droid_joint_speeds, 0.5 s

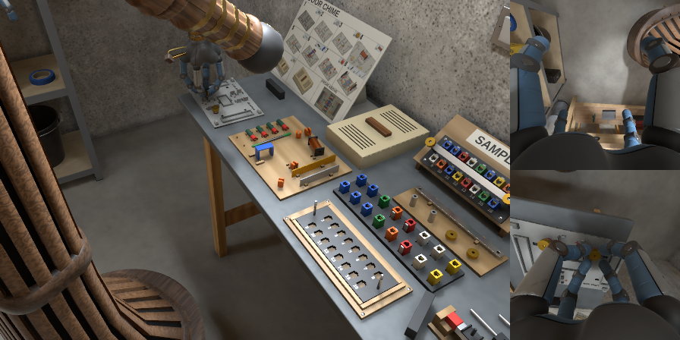R joints 14 50 -84 81 49 -88 37, 632 77 40, 1 -1 -100, 88 47 0, 29, tips 0 -24 179, 24 0 179, 0 25 179, -24 0 179. L joints 3 75 94 125 -75 -96 -15, 293 654 277, 0 0 -100, 39 -92 0, 195, tips 0 110 179, 110 0 179, 0 -110 179, -110 0 179. Torso joints 533. Base. Camera -300 -779 788, 61 43 -66, 57 -82 0

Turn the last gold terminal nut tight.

[0.00, 0.10, -0.13, -0.02, 0.12, 0.09, -0.71, 0.93, 0.000, 0.014, 0.000, -0.015, 0.000, 0.000, 0.000, -0.016, 0.001, 0.013, 0.000, 0.001, 0.00, 0.00, 0.00, 0.00, 0.00, 0.00, 0.00, 0.00, 0.000, 0.000, 0.000, 0.000, 0.000, 0.000, 0.000, 0.000, 0.000, 0.000, 0.000, 0.000, -0.002, 0.000, 0.000, 0.000]
